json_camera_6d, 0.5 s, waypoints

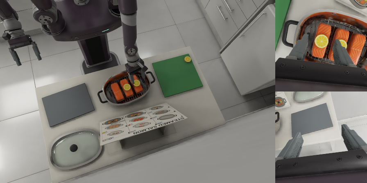R -563 -161 974, 24 91 34, -95 29 -11, 94. L 1 -75 1088, 16 63 76, -86 46 -21, 60. Base. Camera 1128, 6 -32 -95
{"right": {"position": [-0.563, -0.161, 0.974], "rotation": [0.200, 0.300, -0.933, -0.950, 0.291, -0.110], "gripper": 0.094}, "left": {"position": [0.001, -0.075, 1.088], "rotation": [0.480, 0.622, -0.619, -0.863, 0.461, -0.206], "gripper": 0.060}, "base": [0.000, 0.000, 0.000]}

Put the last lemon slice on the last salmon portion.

{"right": {"position": [-0.562, -0.161, 0.974], "rotation": [0.200, 0.301, -0.932, -0.951, 0.290, -0.110], "gripper": 0.094}, "left": {"position": [0.173, -0.163, 1.143], "rotation": [0.491, 0.619, -0.613, -0.856, 0.472, -0.210], "gripper": 0.062}, "base": [0.000, 0.000, 0.000]}
